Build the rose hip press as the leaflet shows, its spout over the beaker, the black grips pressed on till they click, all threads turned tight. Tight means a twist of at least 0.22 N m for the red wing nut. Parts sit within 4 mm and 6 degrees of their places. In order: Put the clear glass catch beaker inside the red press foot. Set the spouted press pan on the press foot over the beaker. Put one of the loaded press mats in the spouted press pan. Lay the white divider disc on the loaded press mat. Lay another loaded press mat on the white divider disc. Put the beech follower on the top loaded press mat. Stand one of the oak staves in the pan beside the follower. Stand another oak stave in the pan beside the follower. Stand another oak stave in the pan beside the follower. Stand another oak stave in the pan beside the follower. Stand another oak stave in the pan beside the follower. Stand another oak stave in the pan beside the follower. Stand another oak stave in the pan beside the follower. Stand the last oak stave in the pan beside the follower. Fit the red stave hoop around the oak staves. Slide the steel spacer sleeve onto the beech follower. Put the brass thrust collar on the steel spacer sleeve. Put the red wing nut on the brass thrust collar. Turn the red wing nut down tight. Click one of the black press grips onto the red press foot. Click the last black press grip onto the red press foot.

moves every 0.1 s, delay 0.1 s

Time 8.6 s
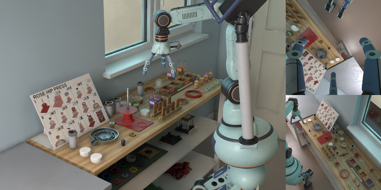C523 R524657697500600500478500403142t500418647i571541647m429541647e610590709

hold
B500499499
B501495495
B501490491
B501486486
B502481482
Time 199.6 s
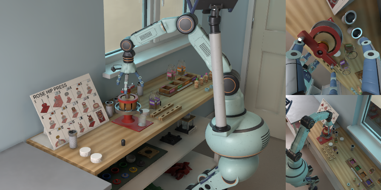C523 R482709774500600500517500599142t500417646i571541647m429541647e559611753

R492500503
R492500504
R500500499500501500500t500501501
R501500498500502500500
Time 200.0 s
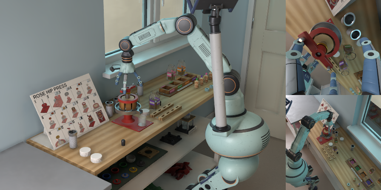C523 R481709775500600500515500599142t500416646i571541647m429541647e557612754

Rt500502501
hold
hold
Rt500502501
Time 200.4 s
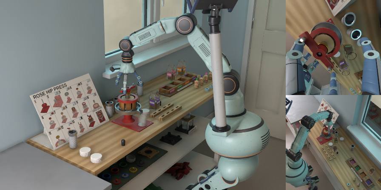C523 R481708774500600500516500599142t500417647i571541647m429541647e558612753

R499500500500502500500
R497500501
R495500502
hold
hold
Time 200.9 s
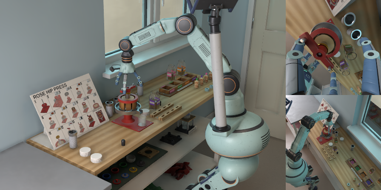C523 R481708774501600500517500599142t500417647i571541647m429541647e558612753

R503498500t500505501i497498500m503498500
R509495498t500501500i489494500m511494500
R508485498
R504474497i492495499m509495499
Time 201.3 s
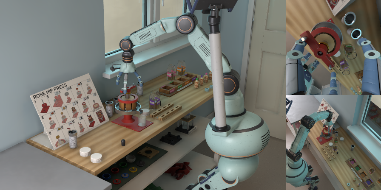C523 R481708774500600500517500599142t500420647i569540647m431540647e559610753

R500469486500499500500i492495499m508495499
R498471472500498500500i491495500m509495500
R497484458500496500500i491495500m510494500
R496500449500495500500i490494500m510494500
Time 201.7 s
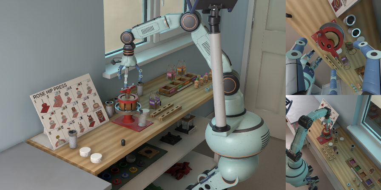C523 R483695767500600500516500599123t500418647i555532647m445532647e564606749

R496509447500495500500i491494500m510494500
R496513447499495500500i490494500m510494500
R496514447499495500500i490494500m510494500
R496514448500495500500i490494500m510494500
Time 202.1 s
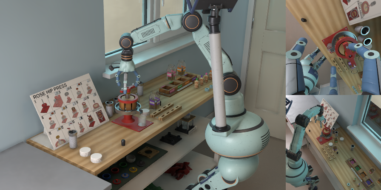C523 R481697747500600501509499600108t500418647i546526647m455526647e563605742

R496514447500495500500i489494500m510494500
R496515446499495500500i489494500m511494500
R496517448499495500500i489494500m511494500
R496521451499495500500t500505500i498499499m502499499
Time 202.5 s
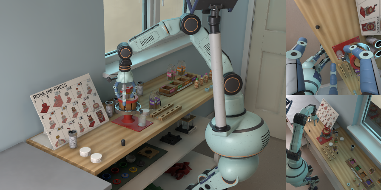C523 R480703723500600501502499600090t500418647i534519647m467519647e559608734

R496529456499496500500t500517501i494496498m506497498
R497537462499496500500t500513500i495497500m504497500
R498545473499496500500t500520499i496498500m503498500
R498550482500497501500t500519499i497499501m502499501
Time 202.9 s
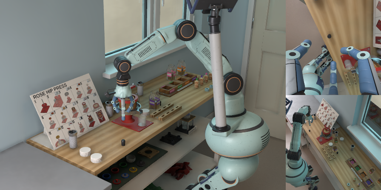C523 R478717701501600500494500600068t500431648i525514646m476514646e552614725

R499551491500498501500t500518499
R500547497499498500500t500513500
R500538500499498500500t500512500
R500527501t500512500
